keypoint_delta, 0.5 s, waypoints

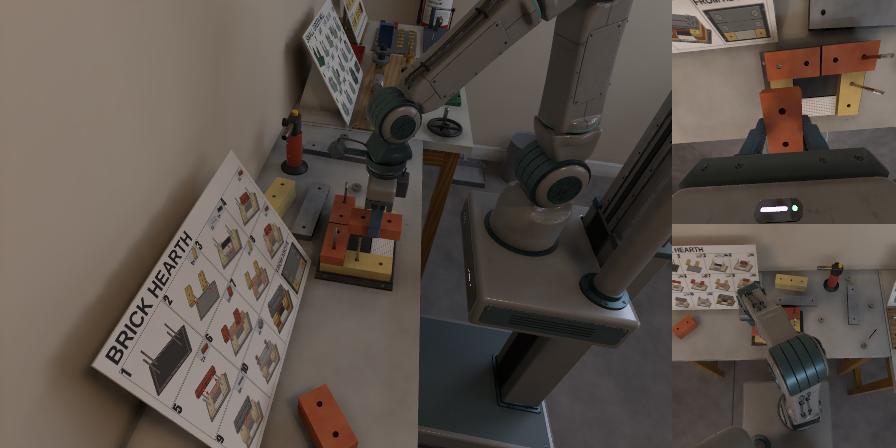R 108 536 589, 0 100 0, 16 0 99, 48. Base. Camera 683, 4 68 73, 100 -6 0

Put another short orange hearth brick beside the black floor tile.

R499543499502500510498500491 B500500500
